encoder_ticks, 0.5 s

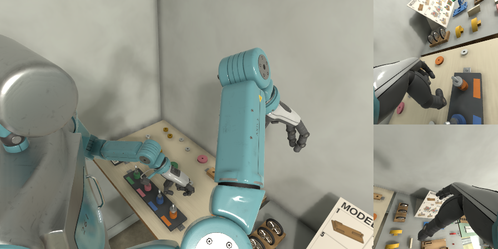R joints 102 6 -55 75 51 -108 53, 552 -30 1295, 0 0 -100, 100 0 0, 96, tips 15 -12 123, 21 106 124, 4 106 125. L joints 2 33 -20 125 20 -72 18, 392 209 876, 0 0 -100, -96 29 0, 20, tips 17 -22 107, 17 -72 107, 6 -43 71. Torso joints 372. Base. Camera 261 -415 1670, 19 79 -59, 98 -22 3
3208,2114,1422,2899,2632,816,2654,96,15,-12,123,21,106,124,4,106,125,2071,2423,1823,3473,2274,1224,2254,20,17,-22,107,17,-72,107,6,-43,71,372,0,0,2048

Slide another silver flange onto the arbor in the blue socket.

3208,2114,1422,2899,2632,816,2654,96,15,-12,123,21,106,124,4,106,125,2138,2495,1871,3233,2453,1391,2105,20,16,-22,107,17,-72,108,6,-43,74,372,0,0,2048
